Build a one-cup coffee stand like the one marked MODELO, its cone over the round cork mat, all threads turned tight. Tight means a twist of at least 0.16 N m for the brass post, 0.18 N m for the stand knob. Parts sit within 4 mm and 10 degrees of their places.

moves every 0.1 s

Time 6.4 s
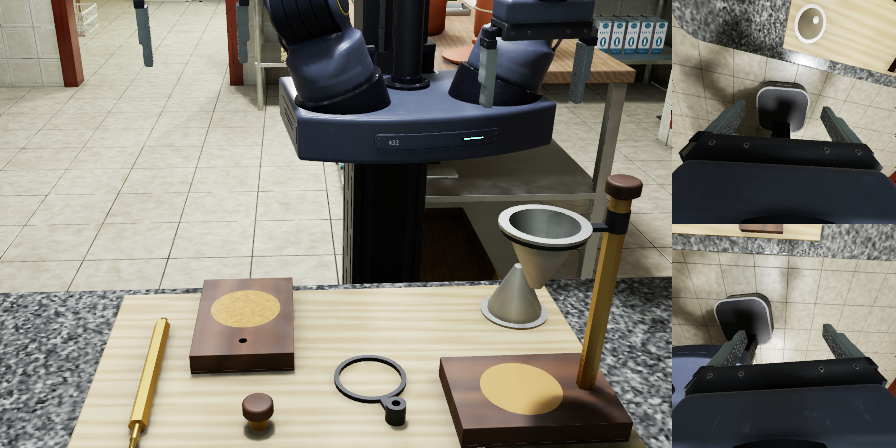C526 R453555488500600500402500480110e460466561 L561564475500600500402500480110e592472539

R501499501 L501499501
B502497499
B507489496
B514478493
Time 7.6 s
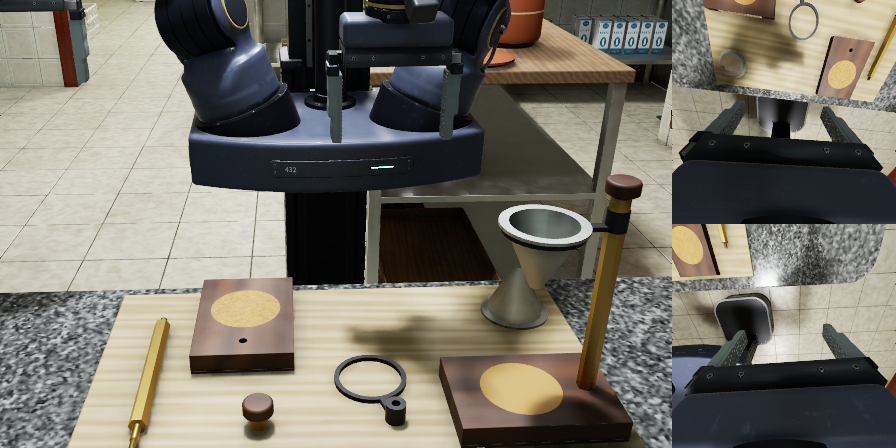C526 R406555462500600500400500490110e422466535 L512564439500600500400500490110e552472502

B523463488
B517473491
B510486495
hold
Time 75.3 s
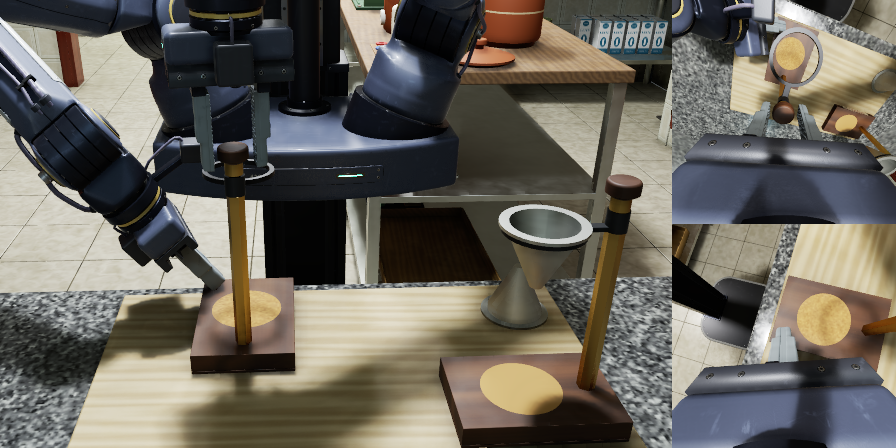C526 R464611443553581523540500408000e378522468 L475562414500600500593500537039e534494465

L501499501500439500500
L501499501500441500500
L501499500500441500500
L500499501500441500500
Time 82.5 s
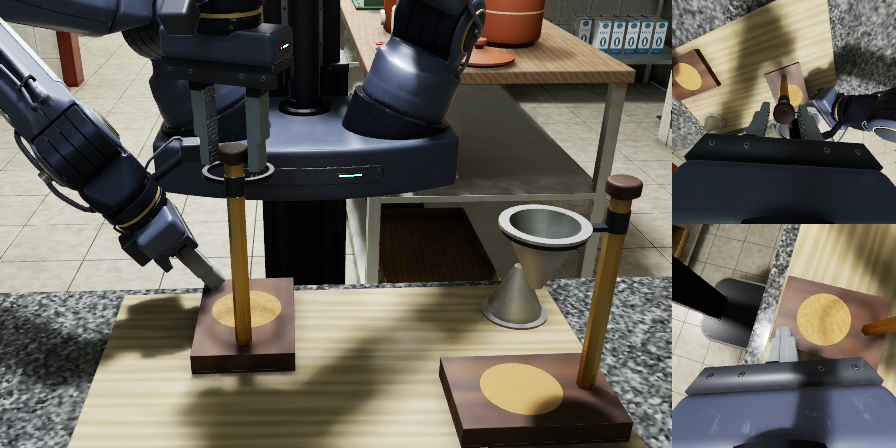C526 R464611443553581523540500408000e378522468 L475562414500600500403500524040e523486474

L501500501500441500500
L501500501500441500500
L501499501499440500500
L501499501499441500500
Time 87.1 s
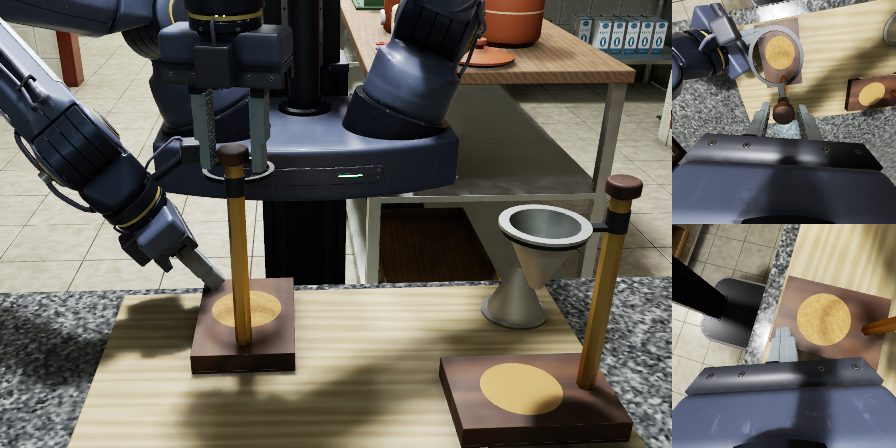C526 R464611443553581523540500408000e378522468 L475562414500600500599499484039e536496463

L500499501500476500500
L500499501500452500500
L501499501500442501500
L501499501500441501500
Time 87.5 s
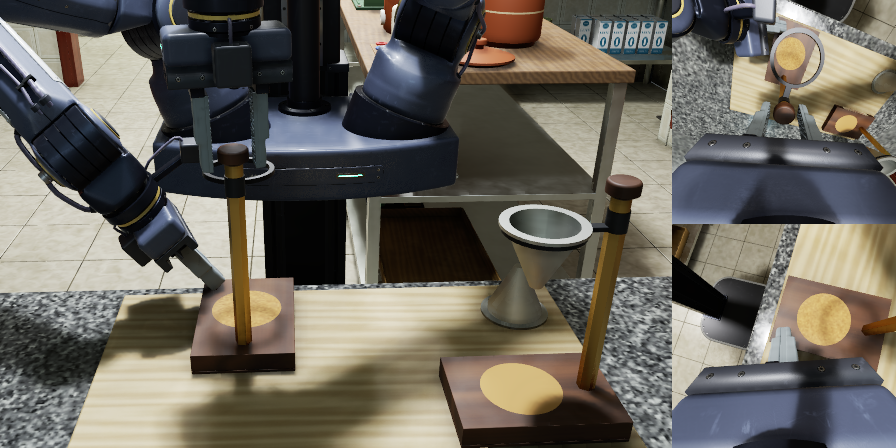C526 R464611443553581523540500408000e378522468 L475562414500600500596500528039e534494465

L501499501500440500500
L500499501500440500500
L501499501500440500500e493495505
L501499501500442500500
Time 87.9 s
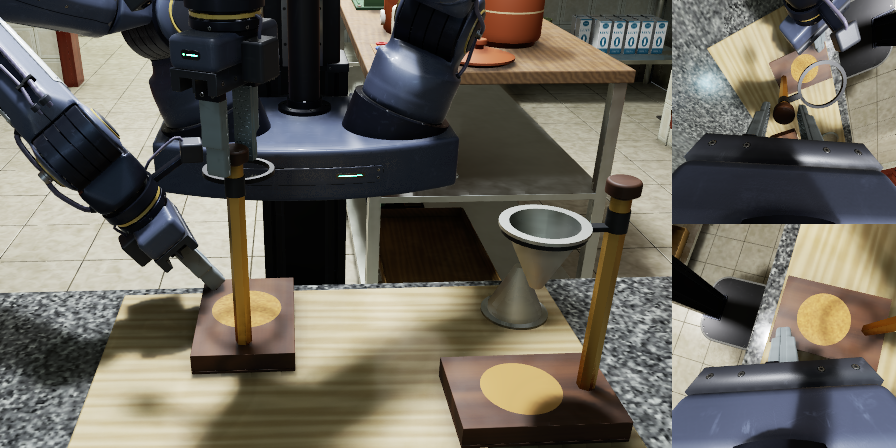C526 R464611443553581523540500408000e378522468 L475562414500600500531500595039e531490468

L501499500500440500500
L501499501500440500500
L501500501500440500500
L501500501500440500500
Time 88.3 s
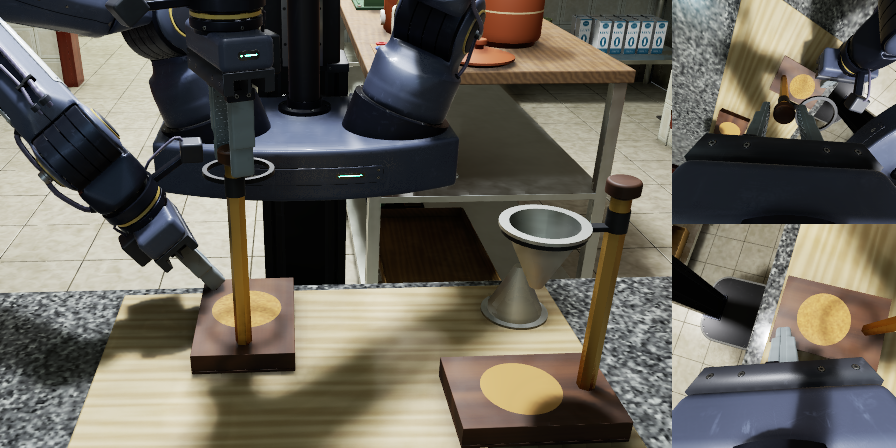C526 R464611443553581523540500408000e378522468 L475562414500600500446500584039e527488471

L500499501500441500500
L501499501500440500500
L501499501500440500500
L501500501500440500500
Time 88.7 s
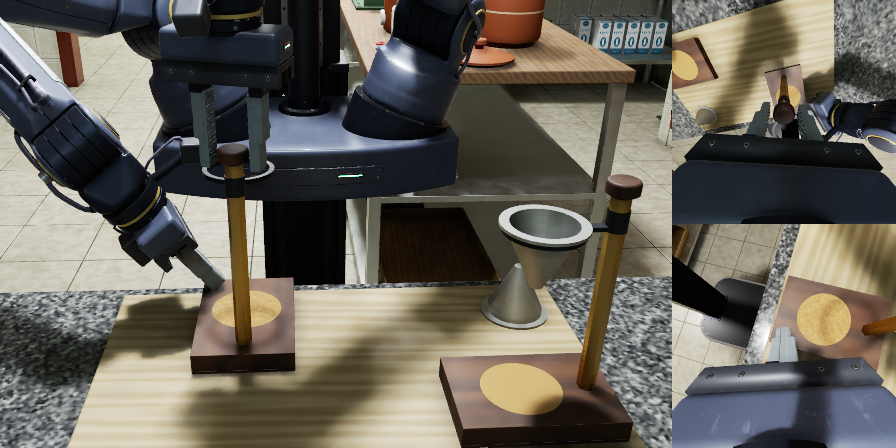C526 R464611443553581523540500408000e378522468 L475562414500600500403500524039e522485475

L501500501500441500500
L501500501500441500500
L501499501500440500500
L501499501500441500500
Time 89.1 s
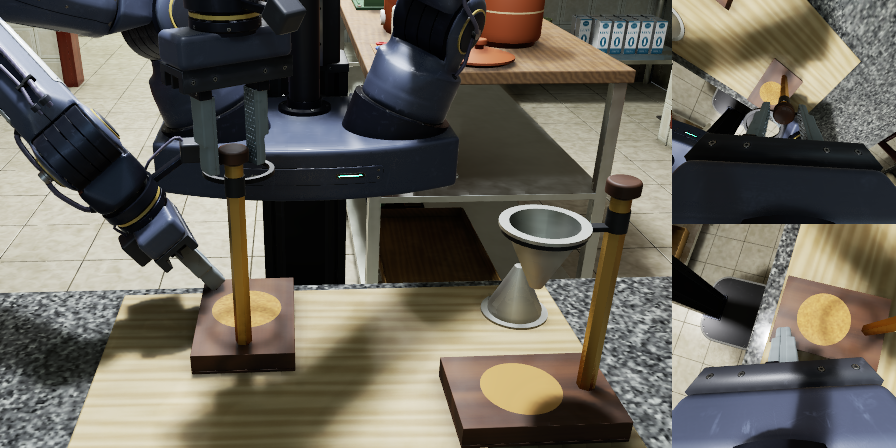C526 R464611443553581523540500408000e378522468 L475562414500600500427500432039e516484478

L501499501500441500500
L501499501500440500500
L501499501499440500500
L501500501499446500468
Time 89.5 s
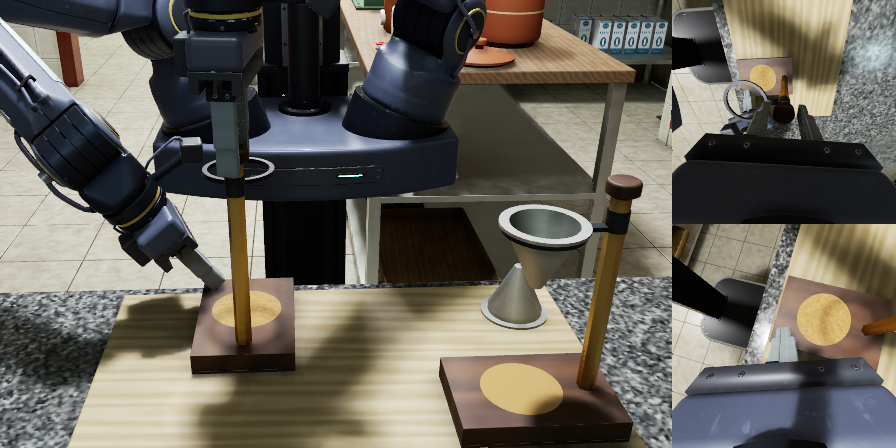C526 R464611443553581523540500408000e378522468 L475562414500600500505500400039e511484481

L500500501500465500500
hold
L501499501500498500500
hold
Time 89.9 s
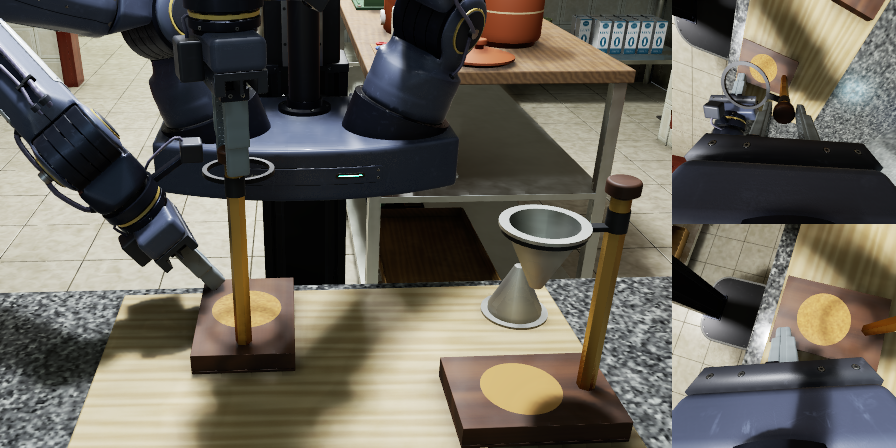C526 R464611443553581523540500408000e378522468 L475562414500600500535500406029e509484482

hold
L501499501500504500500
L501499501500523500500
L501499501500544500500
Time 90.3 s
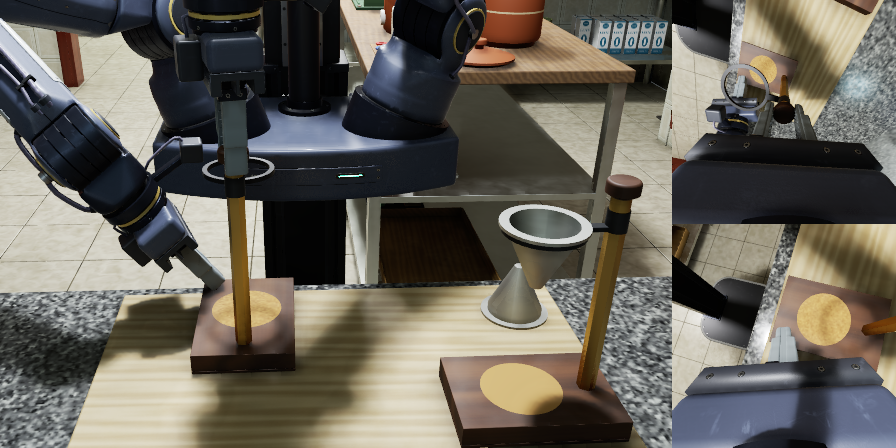C526 R464611443553581523540500408000e378522468 L475562414500600500522500402028e509484482

L501499501500555500500
L501499501500558500500
L501499501500557501500
L501499501500558501500
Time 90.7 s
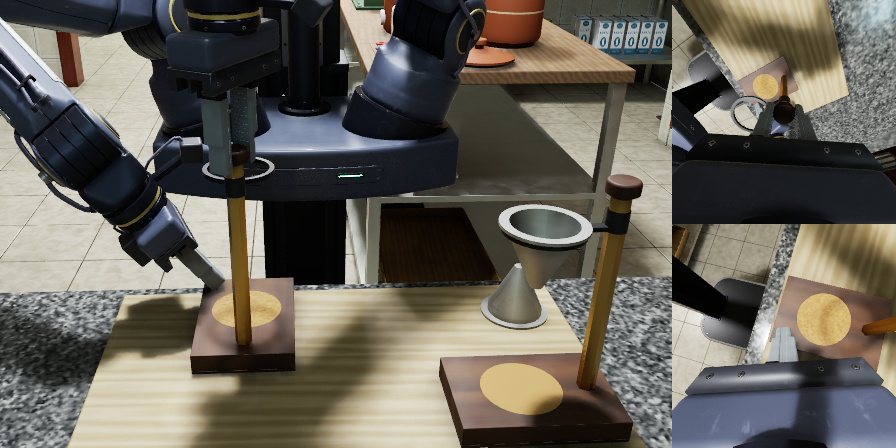C526 R464611443553581523540500408000e378522468 L475562414500600500445500417028e515484479

L501499501500558500500
L501500500500556500500
L501500500500558500500
L501500501500558500500
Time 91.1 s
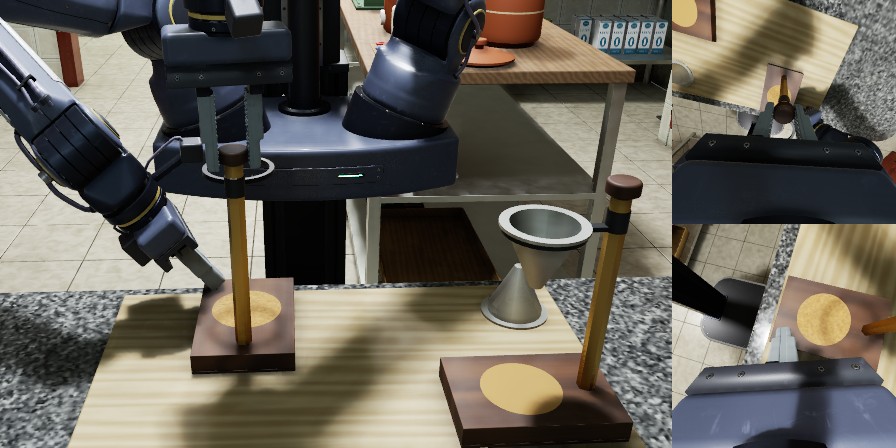C526 R464611443553581523540500408000e378522468 L475562414500600500401500487028e520485476

L501500501500557500500e514506490
L501500500500558500500
L501500500500557500500
L501500501500556500500
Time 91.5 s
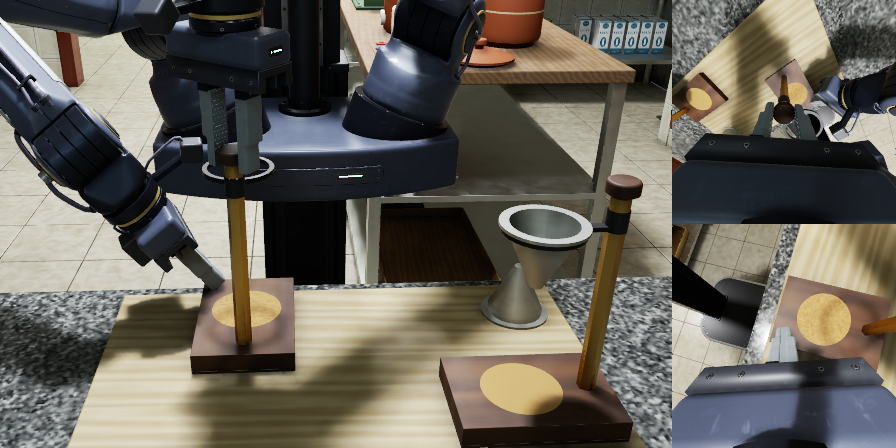C526 R464611443553581523540500408000e378522468 L475562414500600500423500564028e525487472

L501500501500557500500
L501500501500558500500
L501500501500558500500
L501500501500557500500
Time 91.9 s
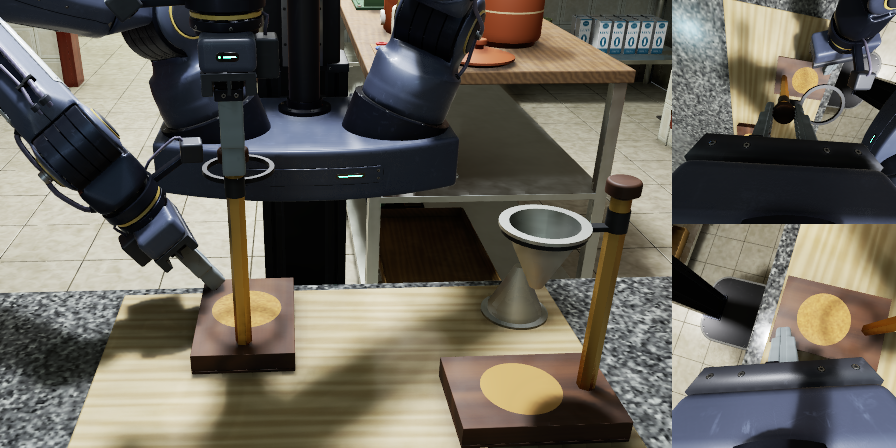C526 R464611443553581523540500408000e378522468 L475562414500600500496500600028e529489469

L500500501500558500500
L500500501500557500500
L501500501500556500500
L501500501500556500500
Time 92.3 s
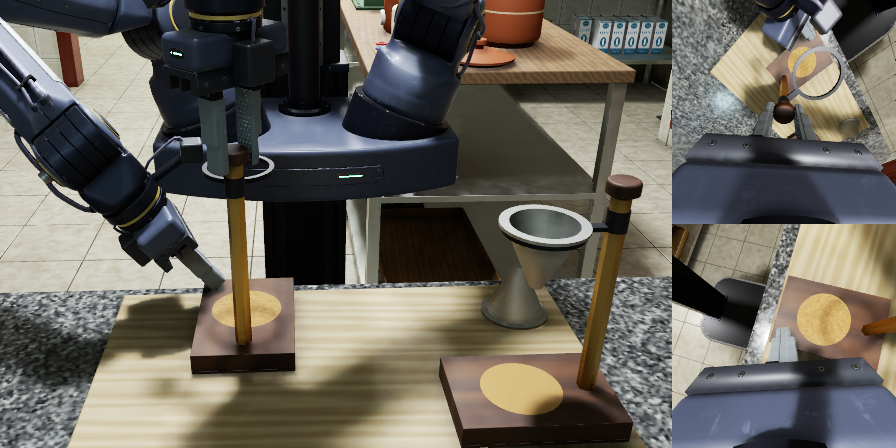C526 R464611443553581523540500408000e378522468 L475562414500600500572500569028e533492466

L501500501500550500500
L501500501500543500500
L501500501500535500500
L501500501500532500500
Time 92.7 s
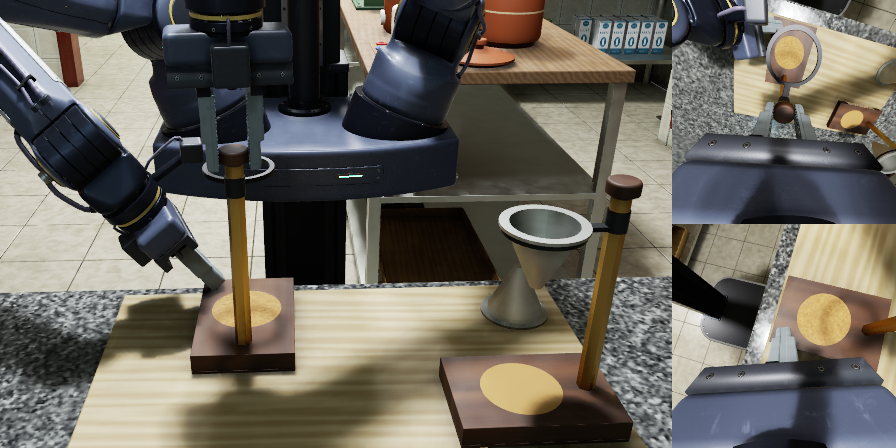C526 R464611443553581523540500408000e378522468 L475562414500600500599500514029e535495464

L501500502500527500500
L501500501500522500500
L501500501500513500500
L501500501500506500500
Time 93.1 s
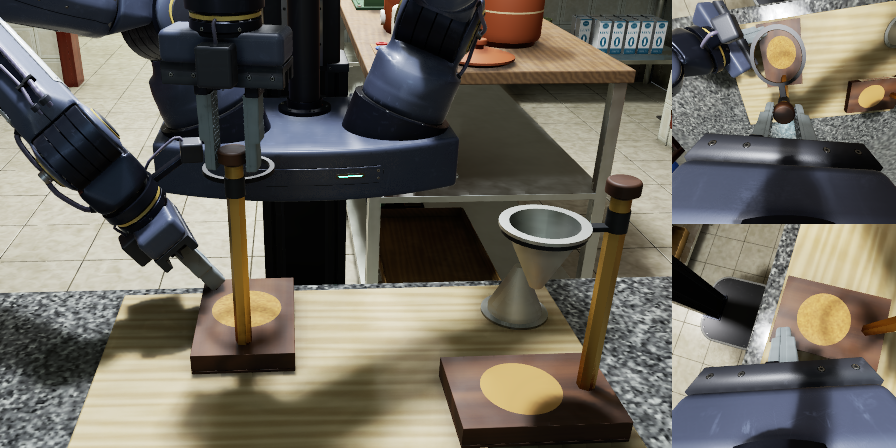C526 R464611443553581523540500408000e378522468 L475562414500600500599500486028e536496463

hold
hold
L501500501500501500528
hold
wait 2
